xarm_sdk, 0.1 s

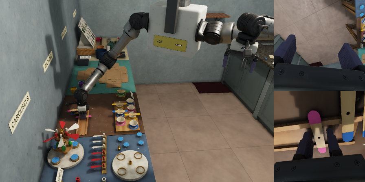R 382 -484 23, 0 0 -100, -80 -60 0, 32. L 369 402 627, 0 0 -100, 0 -100 0, 94. Base. Camera 1298 408 1000, -76 -39 -53, -47 88 3
right.set_servo_cartesian([382.2, -483.6, 23.0, 179.9, 0.0, -52.8])
right.set_gripper_position(288)
left.set_servo_cartesian([368.5, 401.9, 626.7, 180.0, 0.0, 0.0])
left.set_gripper_position(850)
base.move(0.0, 0.0, 0.0)

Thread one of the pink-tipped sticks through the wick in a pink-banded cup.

right.set_servo_cartesian([382.4, -483.5, 23.6, 179.9, 0.0, -52.8])
right.set_gripper_position(143)
base.move(-0.1, 0.0, 0.0)
